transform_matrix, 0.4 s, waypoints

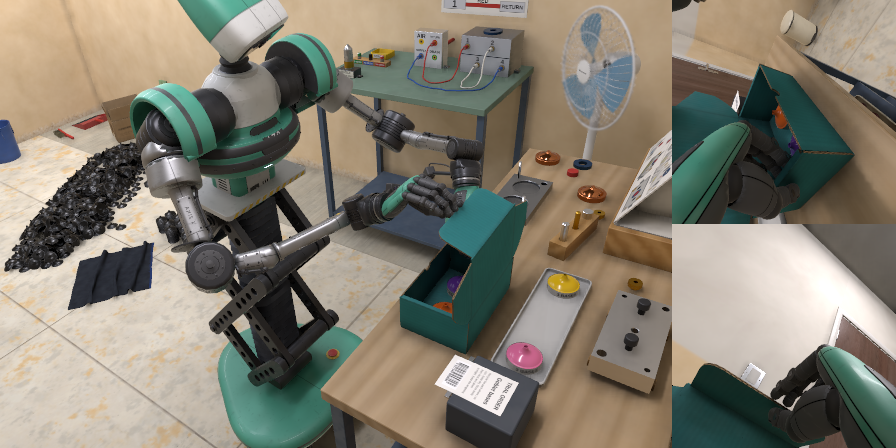R 575 9 1099, 98 6 -19, 19 0 98, 8, tips 15 33 125, 22 57 127, 4 56 125, -13 55 123, -27 57 109. L 568 122 925, 45 2 -89, -4 100 0, 11, tips 16 -34 125, 21 -59 126, 4 -60 126, -13 -59 122, -27 -55 109. Base. Camera 966 -758 1651, -56 62 -56, 78 62 -9
right matrix: -0.061 0.191 0.980 0.575 0.998 0.005 0.061 0.009 0.007 0.982 -0.190 1.099; gripper: 0.008; thumb: 0.015 0.033 0.125; index: 0.022 0.057 0.127; middle: 0.004 0.056 0.125; ring: -0.013 0.055 0.123; little: -0.027 0.057 0.109
left matrix: -0.890 -0.039 0.454 0.568 -0.033 0.999 0.021 0.122 -0.454 0.004 -0.891 0.925; gripper: 0.011; thumb: 0.016 -0.034 0.125; index: 0.021 -0.059 0.126; middle: 0.004 -0.060 0.126; ring: -0.013 -0.059 0.122; little: -0.027 -0.055 0.109
base: 0.000 0.000 0.000

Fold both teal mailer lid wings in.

right matrix: -0.100 0.443 0.891 0.561 0.989 -0.050 0.137 -0.021 0.105 0.895 -0.433 1.124; gripper: 0.041; thumb: 0.015 0.018 0.124; index: 0.021 0.074 0.126; middle: 0.004 0.074 0.125; ring: -0.012 0.072 0.122; little: -0.028 0.075 0.109
left matrix: -0.894 -0.051 0.444 0.568 -0.044 0.999 0.025 0.122 -0.445 0.002 -0.895 0.945; gripper: 0.040; thumb: 0.015 -0.019 0.125; index: 0.021 -0.074 0.126; middle: 0.004 -0.075 0.126; ring: -0.013 -0.075 0.122; little: -0.027 -0.076 0.109
